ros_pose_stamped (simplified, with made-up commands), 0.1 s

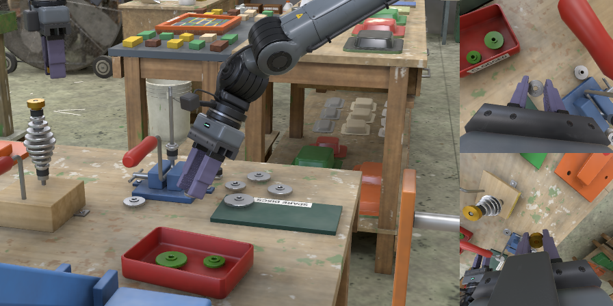R 346 -303 232, 0 0 -100, -73 -68 0, 27. L 460 3 68, 36 -35 -87, -71 -70 -1, 32. Base. Camera 1508 345 513, -91 -24 -33, -25 97 0
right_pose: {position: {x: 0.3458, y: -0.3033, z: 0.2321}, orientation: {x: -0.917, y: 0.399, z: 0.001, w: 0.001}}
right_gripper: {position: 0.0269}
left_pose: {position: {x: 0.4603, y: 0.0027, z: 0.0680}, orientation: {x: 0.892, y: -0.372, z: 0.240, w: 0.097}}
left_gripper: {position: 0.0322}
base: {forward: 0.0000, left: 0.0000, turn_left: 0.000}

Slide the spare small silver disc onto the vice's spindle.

right_pose: {position: {x: 0.3456, y: -0.3034, z: 0.2325}, orientation: {x: -0.917, y: 0.399, z: 0.001, w: 0.000}}
right_gripper: {position: 0.0000}
left_pose: {position: {x: 0.4399, y: -0.0106, z: 0.1167}, orientation: {x: 0.892, y: -0.372, z: 0.239, w: 0.097}}
left_gripper: {position: 0.0222}
base: {forward: 0.0001, left: 0.0000, turn_left: 0.000}
